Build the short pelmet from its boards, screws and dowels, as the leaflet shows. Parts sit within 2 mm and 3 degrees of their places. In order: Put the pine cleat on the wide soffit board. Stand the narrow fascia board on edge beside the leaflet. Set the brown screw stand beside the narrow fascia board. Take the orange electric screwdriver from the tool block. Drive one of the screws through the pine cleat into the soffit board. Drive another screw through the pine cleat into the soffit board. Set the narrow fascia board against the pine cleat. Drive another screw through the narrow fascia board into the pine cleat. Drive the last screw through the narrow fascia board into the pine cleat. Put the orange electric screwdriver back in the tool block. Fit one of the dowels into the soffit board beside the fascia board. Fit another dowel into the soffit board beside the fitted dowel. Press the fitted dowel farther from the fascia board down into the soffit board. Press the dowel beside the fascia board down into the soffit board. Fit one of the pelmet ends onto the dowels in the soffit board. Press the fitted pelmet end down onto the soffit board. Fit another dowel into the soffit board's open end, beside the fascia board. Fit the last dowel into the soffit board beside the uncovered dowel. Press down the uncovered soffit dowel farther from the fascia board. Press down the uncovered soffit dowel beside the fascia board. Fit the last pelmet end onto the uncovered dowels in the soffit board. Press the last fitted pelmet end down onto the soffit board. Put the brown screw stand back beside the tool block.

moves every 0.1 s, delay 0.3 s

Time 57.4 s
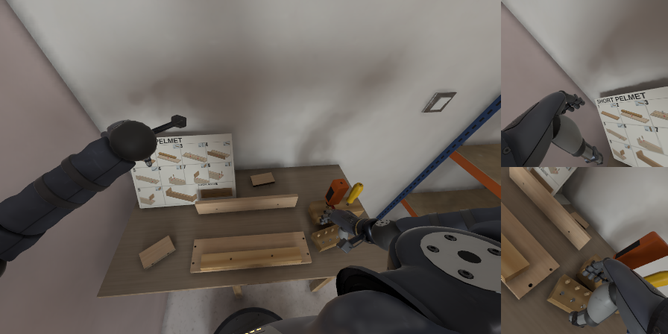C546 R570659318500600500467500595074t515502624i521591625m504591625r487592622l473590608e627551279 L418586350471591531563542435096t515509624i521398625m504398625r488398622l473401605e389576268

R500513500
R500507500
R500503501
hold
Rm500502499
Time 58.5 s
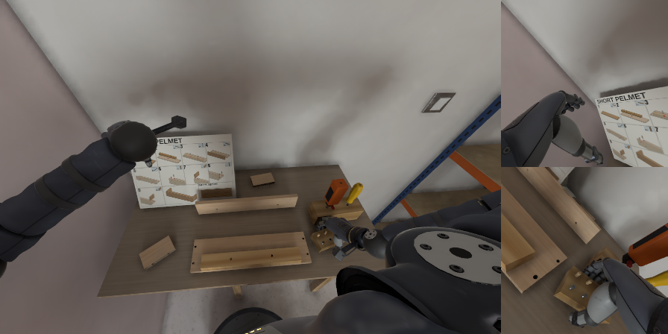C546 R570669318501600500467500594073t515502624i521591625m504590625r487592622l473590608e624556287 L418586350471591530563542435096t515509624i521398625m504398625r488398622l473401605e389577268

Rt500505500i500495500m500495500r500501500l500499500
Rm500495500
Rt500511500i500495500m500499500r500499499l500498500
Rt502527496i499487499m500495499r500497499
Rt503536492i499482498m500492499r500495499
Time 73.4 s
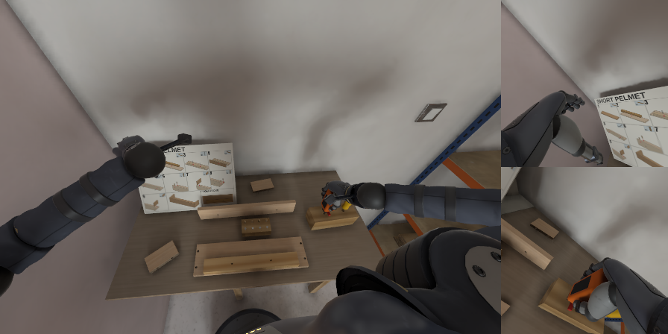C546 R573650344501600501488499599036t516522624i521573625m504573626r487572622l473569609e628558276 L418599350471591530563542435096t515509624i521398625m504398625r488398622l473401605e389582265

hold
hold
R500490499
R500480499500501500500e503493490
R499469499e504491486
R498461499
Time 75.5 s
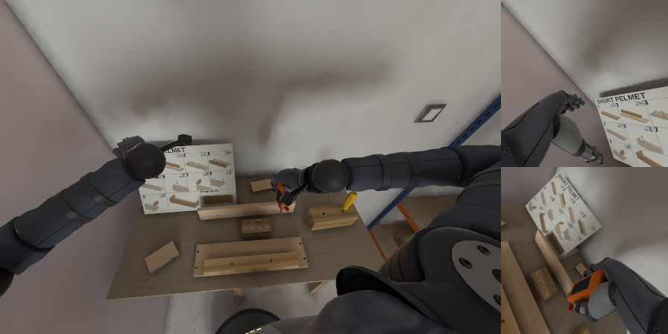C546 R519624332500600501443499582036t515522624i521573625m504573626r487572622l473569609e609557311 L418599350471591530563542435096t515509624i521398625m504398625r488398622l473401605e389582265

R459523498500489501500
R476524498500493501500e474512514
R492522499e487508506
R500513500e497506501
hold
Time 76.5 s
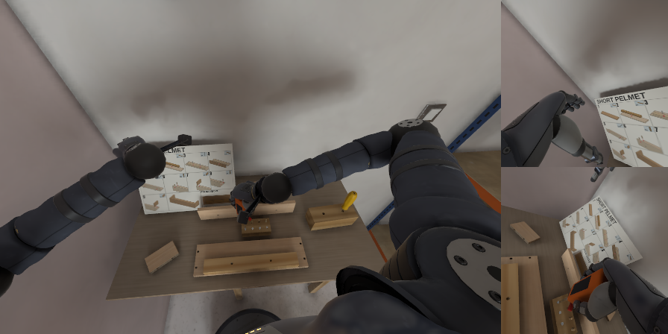C546 R492637330500600500425500566036t515522624i521573625m504573626r487572622l473569609e587564328 L418599350471591530563542435096t515509624i521398625m504398625r488398622l473401605e389582265

R501505501
R500504500500500499500
R500503499
R499502499500500500500
R500502500
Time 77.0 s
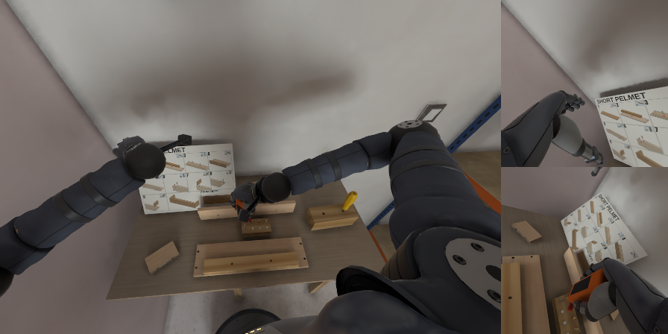C546 R493640331500600497425502566036t515522624i521573625m504573626r487572622l473569609e587565328 L418599350471591530563542435096t515509624i521398625m504398625r488398622l473401605e389582265

hold
hold
hold
hold
R499494499
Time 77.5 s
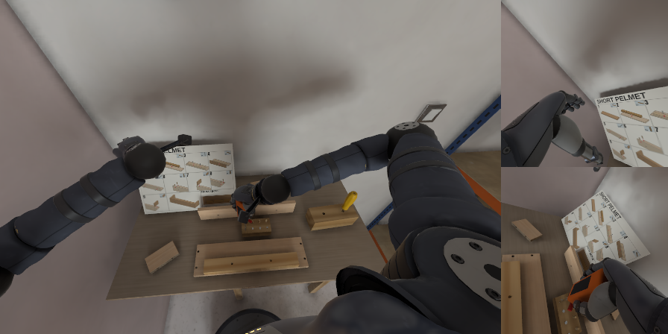C546 R493642330500600496425503566036t515522624i521573625m504573626r487572622l473569609e587566328 L418599350471591530563542435096t515509624i521398625m504398625r488398622l473401605e389582265

R500490499
R500488500
R500489500
R500493500
hold
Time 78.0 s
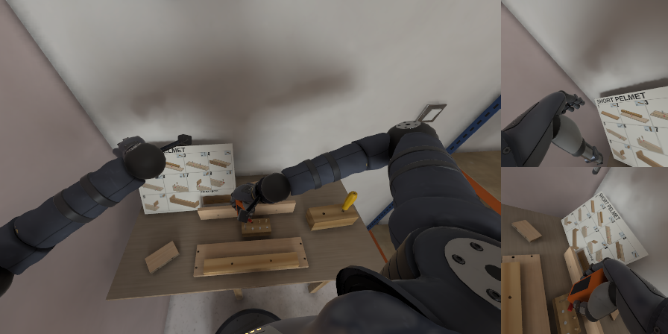C546 R493639330500600496425503566036t515522624i521573625m504573626r487572622l473569609e587564328 L418599350471591530563542435096t515509624i521398625m504398625r488398622l473401605e389582265

R500499499
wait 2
R500502499
R500505498501499501500
R500506498
R500505500
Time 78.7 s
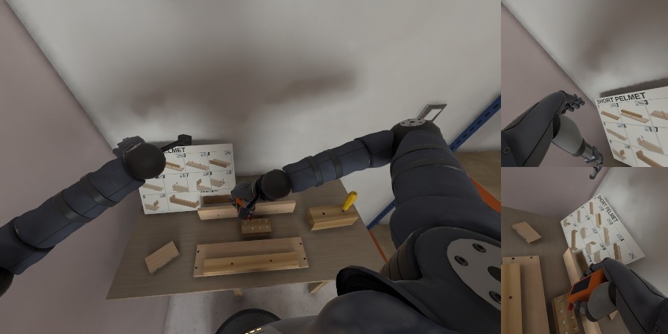C546 R493637330500600496425503566036t515522624i521573625m504573626r487572622l473569609e587564328 L418599350471591530563542435096t515509624i521398625m504398625r488398622l473401605e389582265

R499503500
R500502500
R500502499
R500502499
R500501499
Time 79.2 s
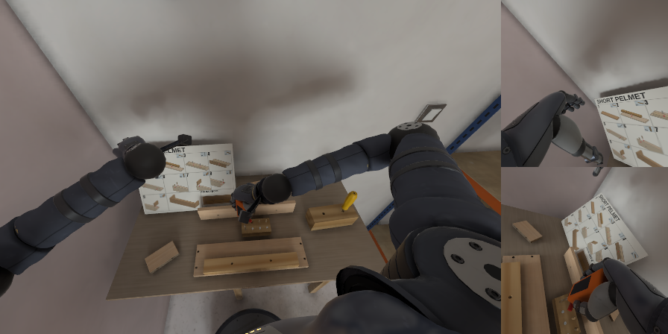C546 R493641330500600497424502565036t515522624i521573625m504573626r487572622l473569609e587566328 L418599350471591530563542435096t515509624i521398625m504398625r488398622l473401605e389582265

hold
R500499500
Rt499531490
hold
hold
R500493500
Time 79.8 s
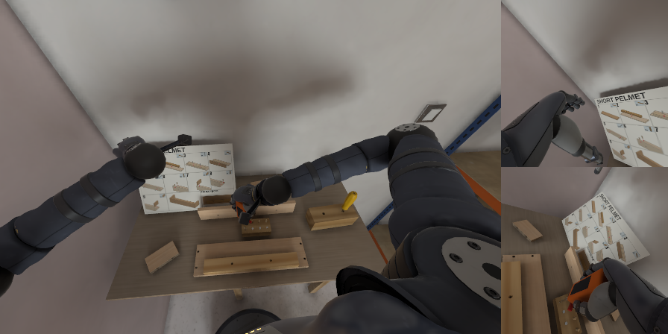C546 R493642330500600497424502565036t515522624i521573625m504573626r487572622l473569609e587566328 L418599350471591530563542435096t515509624i521398625m504398625r488398622l473401605e389582265

R499489500
hold
R498500500e497498502
R499503500e497501501
R500503500e498502500
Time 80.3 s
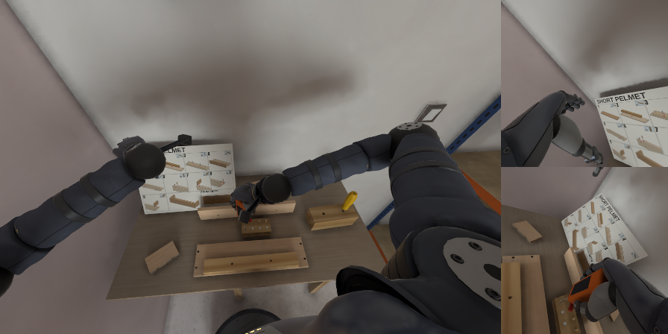C546 R492639330499600497424501565036t514522624i521572625m504573626r487573622l473569609e587565328 L418599350471591530563542435096t515509624i521398625m504398625r488398622l473401605e389582265

R500503499e499502500
R500503499e499502500
Re498501500
hold
hold
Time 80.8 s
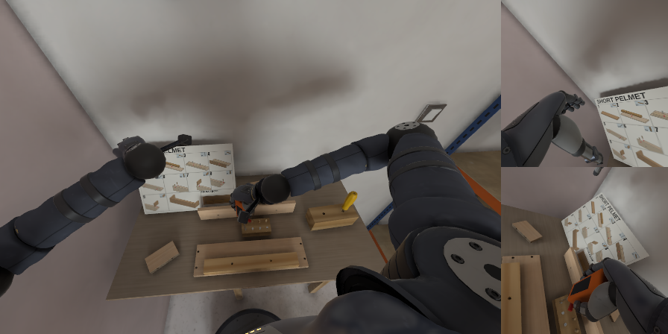C546 R492642330500600497424502565036t514522624i521572625m504573626r487573622l473569609e587566328 L418599350471591530563542435096t515509624i521398625m504398625r488398622l473401605e389582265

Rt501532489
hold
R501493499
R502489499
R503493499
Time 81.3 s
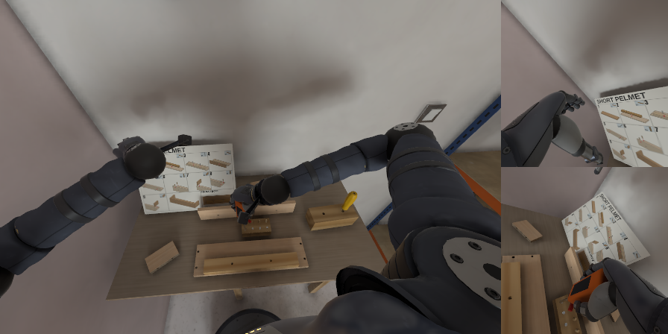C546 R492642330500600497424502565036t514522624i521572625m504573626r487573622l473569609e586566328 L418599350471591530563542435096t515509624i521398625m504398625r488398622l473401605e389582265

R503500499t502533489i499481495
R502503499
R501504500
R500504500
R499503499
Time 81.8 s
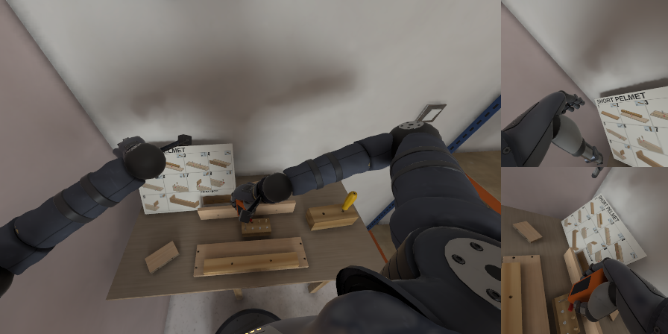C546 R493640330500600497424501565036t515522624i521572625m504573626r487573622l473569609e588565328 L418599350471591530563542435096t515509624i521398625m504398625r488398622l473401605e389582265

hold
hold
hold
hold
R500494499
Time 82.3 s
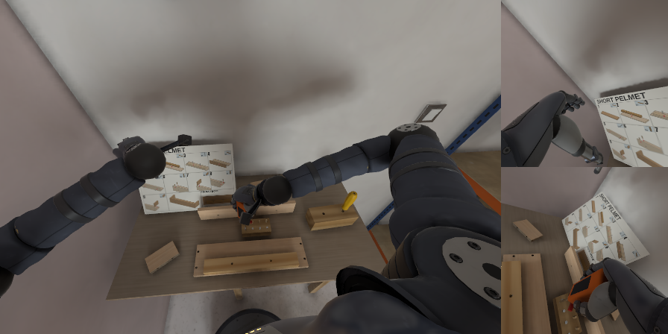C546 R493642330500600497424502565036t515522624i521572625m504573626r487573622l473569609e588566328 L418599350471591530563542435096t515509624i521398625m504398625r488398622l473401605e389582265

R499489499
R499493499
R498500499
R499503499
R499503500
R500503500
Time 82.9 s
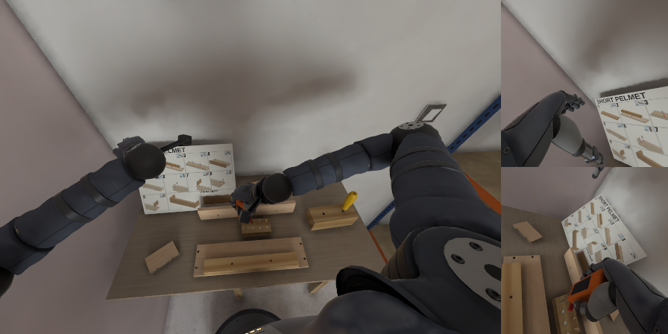C546 R493640330500600497424502565036t515522624i521572625m504573626r487573622l473569609e588565328 L418599350471591530563542435096t515509624i521398625m504398625r488398622l473401605e389582265

R500503499e498500501
Re500498501
hold
hold
hold
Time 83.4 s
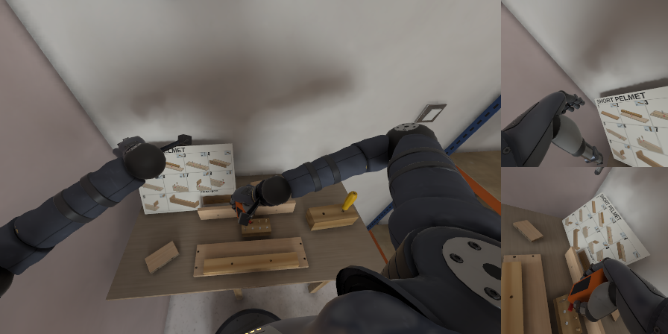C546 R492642329500600497424502565036t515522624i521572625m504573626r487573622l473569609e587566328 L418599350471591530563542435096t515509624i521398625m504398625r488398622l473401605e389582265

R500493500
R501489501
R501493502
R501500503
R500503502
R500504500
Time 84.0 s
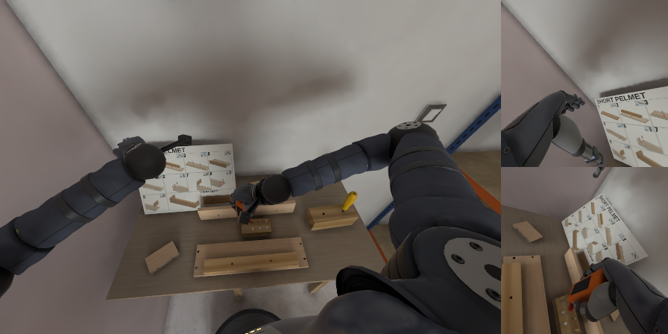C546 R493639330500600497424501565036t515522624i521572625m504573626r487573622l473569609e588565328 L418599350471591530563542435096t515509624i521398625m504398625r488398622l473401605e389582265

R500503499
R500504499
hold
R501504500500501500500
hold
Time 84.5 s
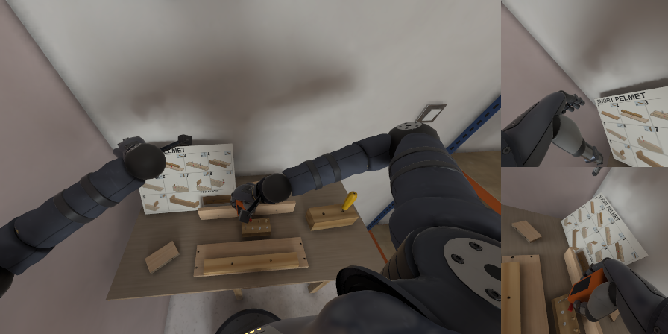C546 R493641331499600497424501565036t515522624i521572625m504573626r487573622l473569609e587566328 L418599350471591530563542435096t515509624i521398625m504398625r488398622l473401605e389582265

hold
hold
hold
R500498500
hold
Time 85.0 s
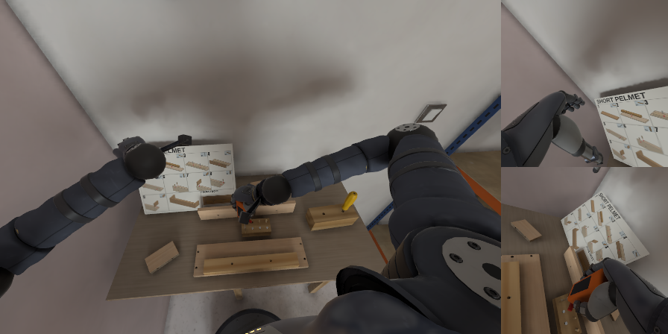C546 R493642331499600497425501566036t515522624i521572625m504573626r487573622l473569609e587566328 L418599350471591530563542435096t515509624i521398625m504398625r488398622l473401605e389582265

R500498500
R500498500
R500498500
hold
hold
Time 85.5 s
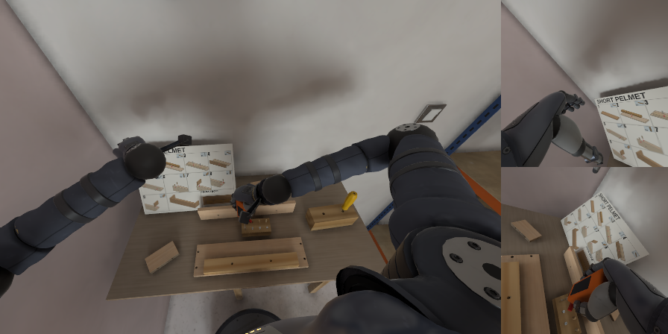C546 R493642331499600497424501566036t515522624i521572625m504573626r487573622l473569609e587566328 L418599350471591530563542435096t515509624i521398625m504398625r488398622l473401605e389582265

hold
hold
hold
hold
R500494500
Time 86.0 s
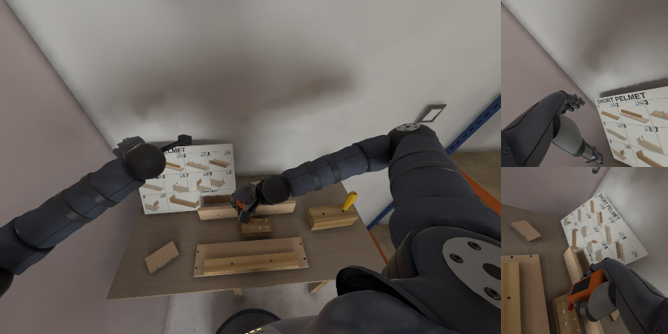C546 R493642331499600497424501566036t515522624i521572625m504573626r487573622l473569609e587566328 L418599350471591530563542435096t515509624i521398625m504398625r488398622l473401605e389582265

R500490500
R500486499
R500483499
R500479499e502488500
R500476499e501486500
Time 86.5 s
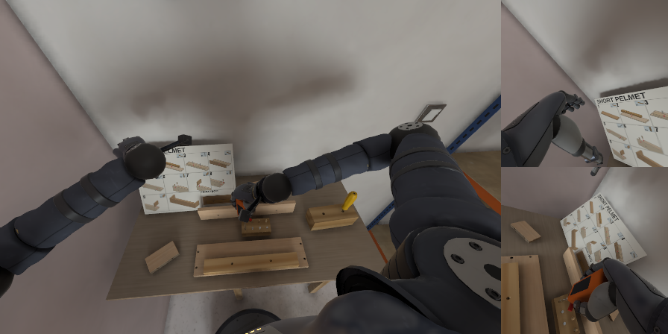C546 R493639331499600497424501566036t515522624i521572625m504573626r487573622l473569609e588564328 L418599350471591530563542435096t515509624i521398625m504398625r488398622l473401605e389582265

R500478500e501486500
R500482500
R500489500
hold
hold
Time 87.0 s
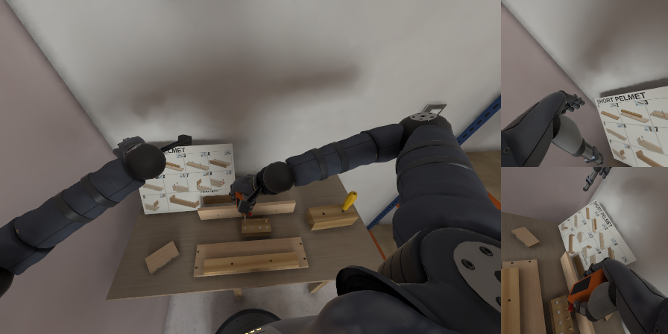C546 R493628331499600498424501566036t515522624i521572625m504573626r487573622l473569609e590558328 L418599350471591530563542435096t515509624i521398625m504398625r488398622l473401605e389582265

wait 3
R500499499
hold
R500499499
hold
hold
B497500496
B490500484
B480501466
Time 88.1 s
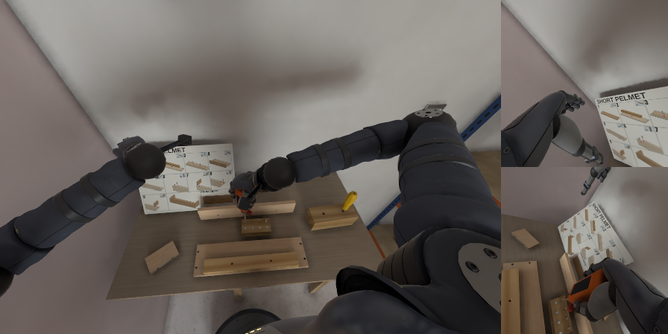C546 R493627331499600497424501566036t515522624i521572625m504573626r487573622l473569609e590558328 L418599350471591530563542435096t515509624i521398625m504398625r488398622l473401605e389582265

L504497497 B471501450
R506497496 L507496496 B465502441
B462502436
B461502436
Rt503532489m501488496r501494498 B465502442
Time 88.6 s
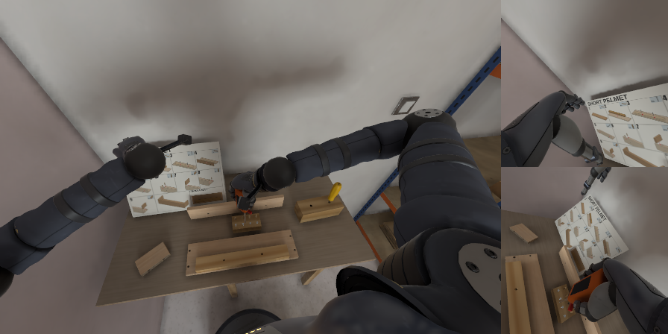C547 R493627330500600497424502566036t515522624i521572625m504573626r487573622l473569609e594557322 L419599350471591530563542435096t515509624i521398625m504398625r488398622l473401605e392582265

L496501500500500500500 B471502452
B480501467
L497501502 B490500486
R496500502t501533489r501495499 L496502502
L495503502
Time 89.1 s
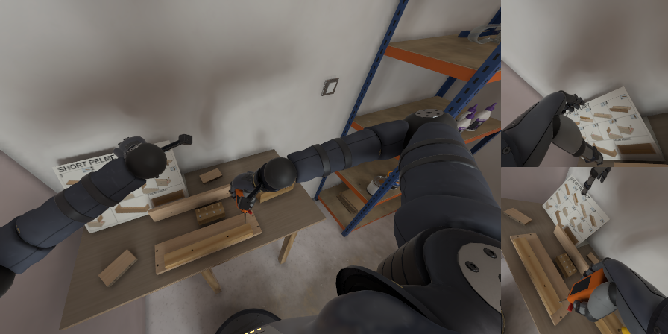C546 R493627331499600498424501566036t516522624i521572625m504573626r487572621l473569609e590558327 L418598350470591530563542435096t515509624i521398625m504398625r488398622l473401605e390582267

hold
hold
hold
hold
hold
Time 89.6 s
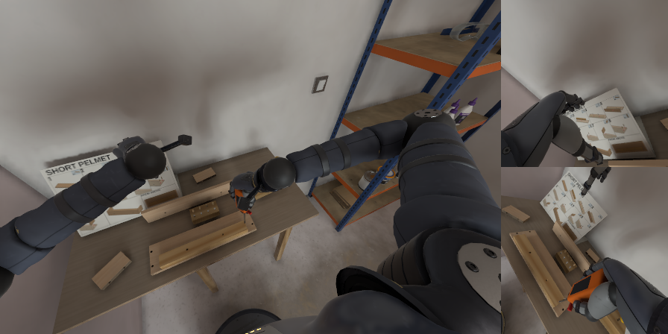C546 R493627330500600497424501566036t516522624i521572625m505573626r488572622l473569609e590558327 L418599350471591530563542435096t515509624i521398625m504398625r488398622l473401605e390582264

hold
hold
L500508492500500501500t500498501i500501501m500501500r500501500l499502501
L501516482501501503500t500488500i500511500m500510500r500509500l499509504
L501525473501502505500t500487500i500513500m500512500r500511500l500511504
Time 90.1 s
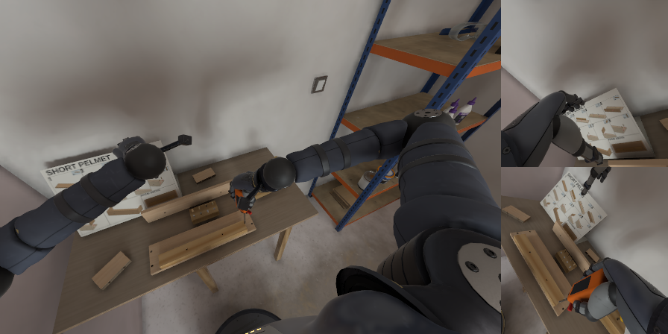C546 R493627331499600497424501566036t516522624i521572625m505573626r488572622l473569609e590558327 L418599350471591530563542435096t515509624i521398625m504398625r488398622l473401605e389582265

R498498498 L500532467501502507500m500512500r500511500l500512502
R490498496500498500500 L499537464502502507500t500490500i500510500m500512500r500511500l500512501e490516475
R481498493500496500500 L499538464502502507500t500487500i500512500m500512500r500511500l500510500e490514474
R470498489500495500500 L499538464501502507500t500487500i500512500m500512500r500511500l500504500e493515475
R461497485500494500500 L500538463501502507500t500490500i500505500m500505500r500510500l500503500e495515475
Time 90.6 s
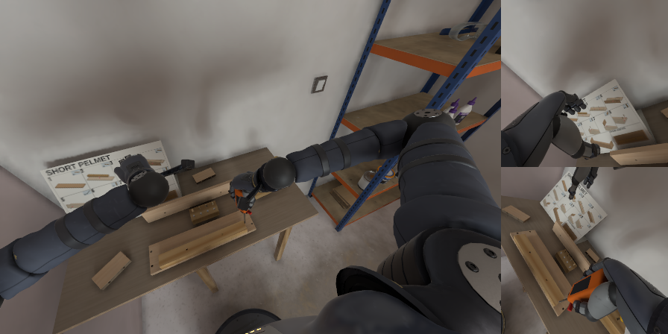C546 R492627330499600497424501565036t516522624i521572625m505573626r488572622l473569609e588558329 L418611337464587533557549434071t515496624i521411625m504410625r488409622l473415609e384590255

R457497483501492500500 L500538463501502507500t500497500i500505500m500505500r500505500e496515476
R455496483501492500500 L500538464501502507500t500498500i500503500m500503500r500504500e498515477
R455497483500492500500 L500538463501502507500t500494499i500505499m500504499e499514477
R456496483500492500500 L500537463502502507500t500499500i500501500m500502500e500513478
R456496483500492501500 L500537465502502506500t500493499i500504500m500503500e503517474
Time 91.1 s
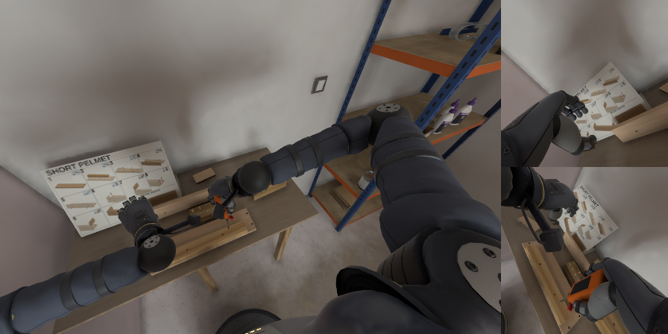C546 R473626323500600498417501555036t516522624i521572625m505573626r488572622l473569609e566559337 L417632317454580537547558433044t515482625i521424626m504423625r488423622l472423609e382599241

R456497483501492501500 L500535467501502506500t500502500i500499500m500500501e507522467
R458498483501492500500 L500527473500501505500i500499500m500499500e508520468
R462500485500493500500 L500518481500501504500e506514476
R476507491500496501500 L500510490e503507487
R492514497
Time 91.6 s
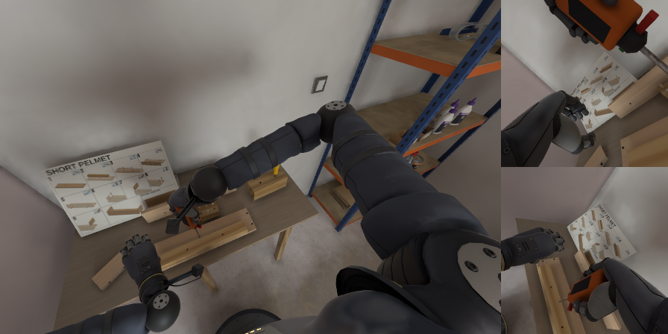C546 R448625314500600498409501542036t516522624i521572625m505573626r488572622l473569609e540559338 L417652298446573541537565433036t515478624i521427625m504427626r488425622l472423609e384608225

R500510501
hold
hold
hold
hold
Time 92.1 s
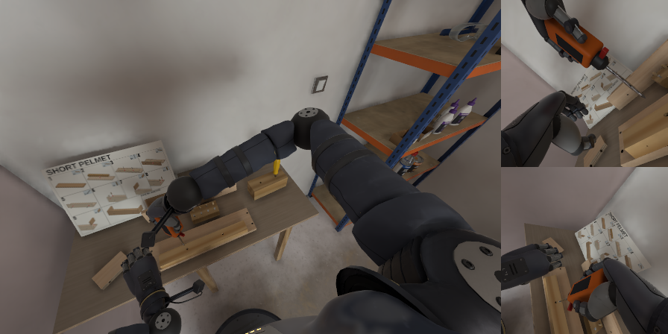C546 R439629311500600498407501537036t516522624i521572625m505573626r488572622l473569609e533562337 L417655295444572542535566433040t515481624i521426625m504425625r488425622l472423609e385610222

hold
R501500509 L505502500503501499500
R501500520500499500500 L510505499506503499500
R500500532 L514509498509504498500e509510493
R499500540 L517511497511504497500e514515489
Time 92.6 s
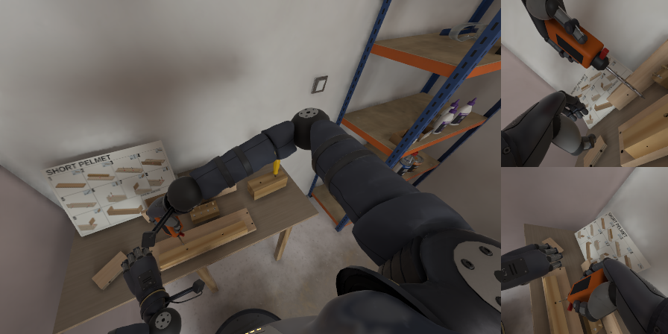C546 R439629311500600498407501537036t516522624i521572625m505573626r488572622l473569609e534562338 L417655295445572543535566434040t515481624i521426625m504425625r488425622l472423609e386610222

R498500545501500500500 L520513497513505497500
R498501545e504493501 L521513497514506497500
R499504542501500500500 L520512497513506497500
R499508537 L518512497511505497500e516513495
R500513522 L514510497509504497500e515511492
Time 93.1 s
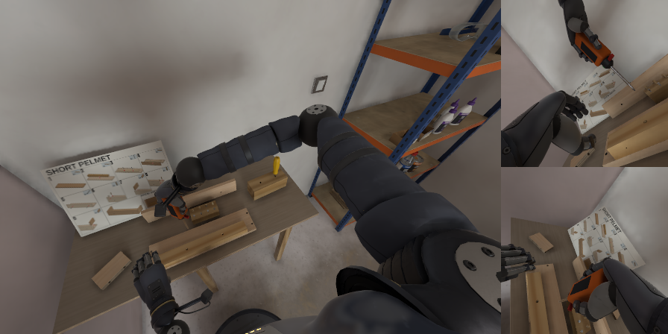C546 R438630334500600498407501536036t516522624i521572625m505573626r488572622l473569609e538559338 L428662294453562563533578447040t515481624i521426625m504425625r488425622l472423609e392618219

R500515507 L510506498506502498500e511508493
R500510499 L505502499503501499500
R500502499501500500500
hold
R500499499
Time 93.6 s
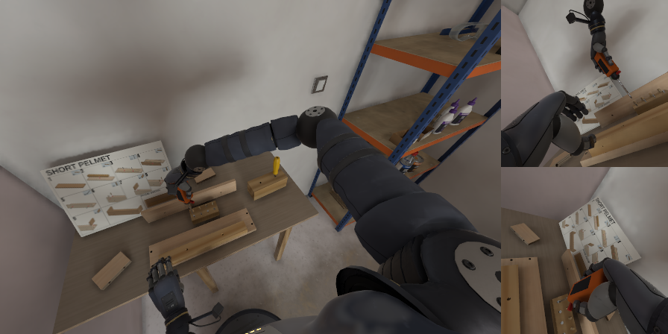C546 R438637345500600499407501536036t516522624i521572625m505573626r488572622l473569609e537562338 L434666294460554574534584457040t515481624i521426625m504425625r488425622l472423609e399623216

hold
R500503500
R500506501
R500507500
R500505500
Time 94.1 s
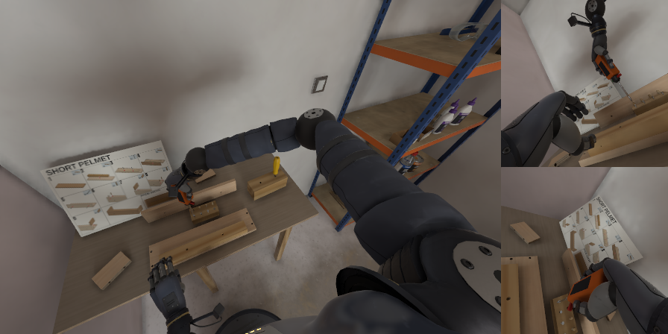C546 R438638345500600499407500536036t516522624i521572625m505573626r488572622l473569609e537563338 L434666294460554574534584457040t515481624i521426625m504425625r488425622l472423609e399623216

R500504500
R500503500
R501504500
R501505500
R501505500500499500500
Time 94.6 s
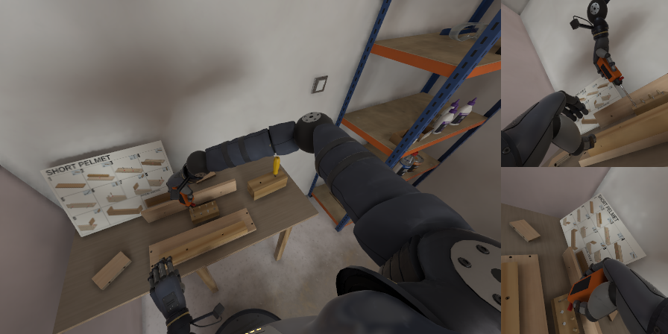C546 R438641345500600499407500536036t516522624i521572625m505573626r488572622l473569609e536565338 L434666294460554574534584457040t515481624i521426625m504425625r488425622l472423609e399622216

hold
hold
hold
hold
R501501501500492500500 L500500500
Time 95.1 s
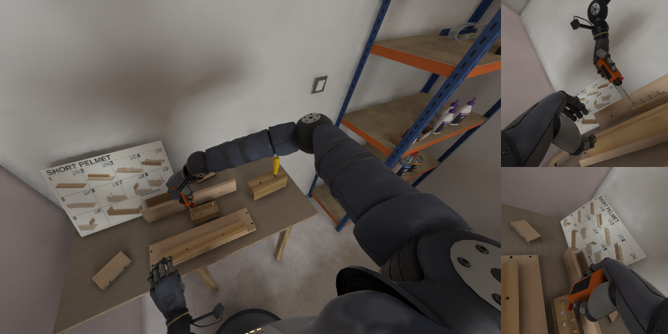C546 R437641345500600500406500535036t516522624i521572625m505573625r488572622l473569609e536565338 L434666294460554574533584457040t515481624i521426625m504425625r488425622l472423609e399623217

R501498500500484500500
R501498500501481500500
R501498500501481500500
R501498500500481501500
R501499500500481500500
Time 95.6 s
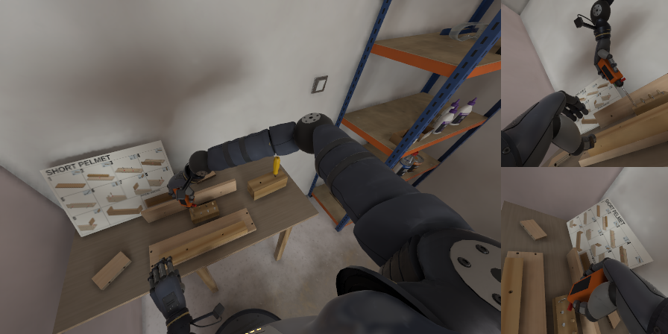C546 R438642345500600499402501520036t516522624i521572625m505573625r488572622l473569609e536565337 L434666294460554574534584457040t515481624i521426625m504425625r488425622l472423609e399623216

R501499500501480500500
R501499499500481500500
R501498499500489500500
R500498499501496501500
hold
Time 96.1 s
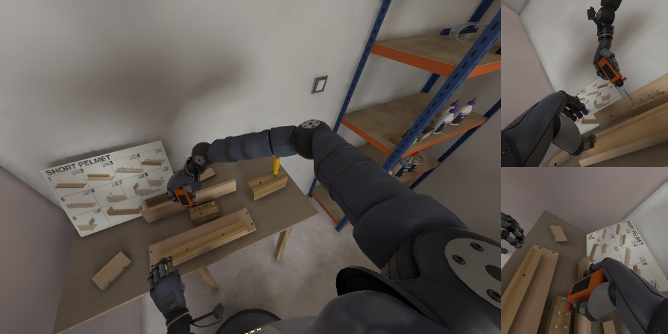C546 R439642345500600500401500484036t516522624i521572625m505573625r488572622l473569609e536572336 L434666294460554574534584457040t515481624i521426625m504425625r488425622l472423609e399623216

R500499500500500500500
hold
R500499500
hold
R501494500
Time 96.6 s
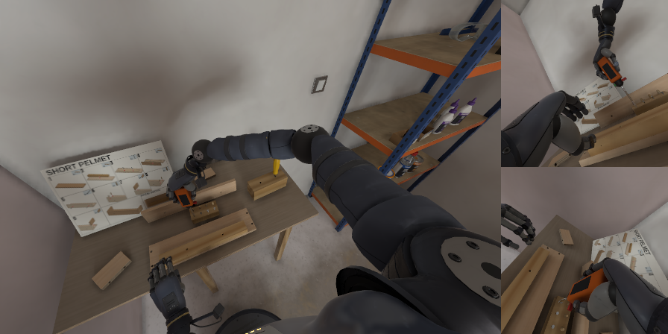C546 R439642345500600499403500477036t516522624i521572625m505573625r488572622l473569609e536572336 L434666294460554574534584457040t515481624i521426625m504425625r488425622l472423609e399623216

R501490500
R500488500e501490502
R500489499t500533489i500481495m500487495
R500492500
hold
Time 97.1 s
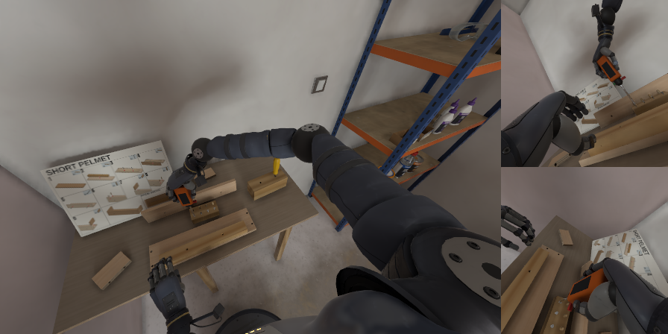C546 R439640345500600499403500477036t516522624i521572625m505573625r488572622l473569609e536570337 L434666294460554574534584457040t515481624i521426625m504425625r488425622l472423609e399622216

hold
hold
hold
R500503500501500501500
R500506501502500502500
R501506501501500502500
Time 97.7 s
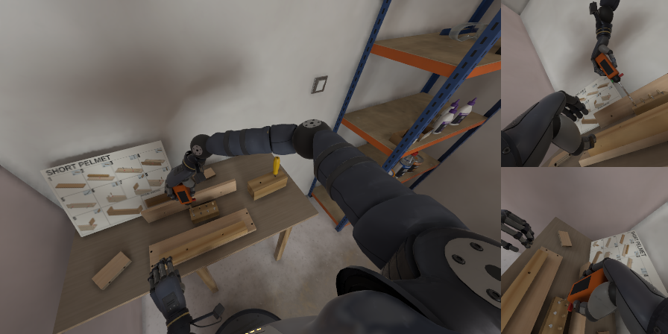C546 R439638345500600500403500477036t515522624i522572625m504573625r488572622l473569609e536569337 L434666294460554574534584457040t515481624i521426625m504425625r488425622l472423609e399623216

R501505500
R500504500
R499502500
R500504499
R501505499
